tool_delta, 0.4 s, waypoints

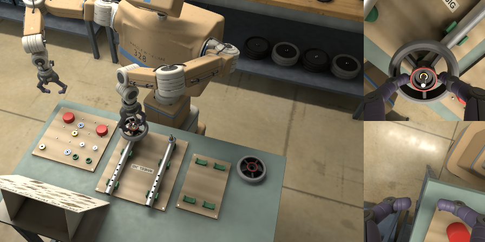R -586 1298 1108, 0 100 0, 100 0 -7, 37, tips 0 -27 130, 0 27 130. L -193 1255 889, 0 100 0, -87 0 -49, 49, tips 0 32 146, 0 -33 146. Base. Camera 1344, 1 81 59, 100 -1 0

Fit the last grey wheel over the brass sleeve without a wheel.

R500500500500500500499t500499500i500501500 L500500485500500500507t500504500i500497500
